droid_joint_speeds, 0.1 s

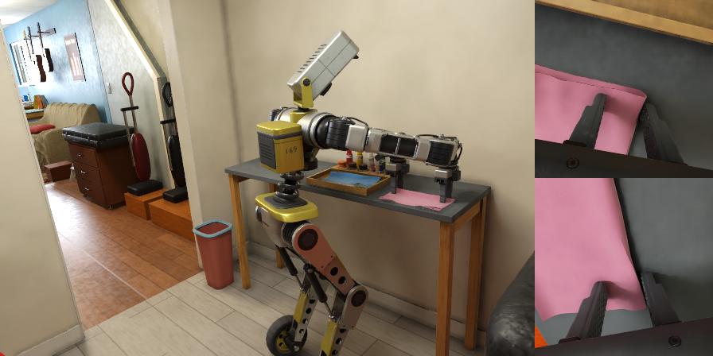R joints 73 43 -85 81 80 -85 -70, 498 -250 13, -5 -2 -100, 95 32 -5, 39. L joints 76 2 -92 74 -100 84 1, 429 -60 14, -5 -1 -100, 95 31 -5, 40. Torso joints 378. Base. Camera -697 -1297 598, 38 88 -29, 90 -42 -9

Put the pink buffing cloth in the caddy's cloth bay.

[0.00, 0.00, 0.00, -0.01, 0.00, 0.00, 0.00, 0.69, 0.00, 0.02, -0.01, 0.06, -0.01, 0.00, 0.04, 0.69, 0.000, 0.000, 0.000, 0.00]
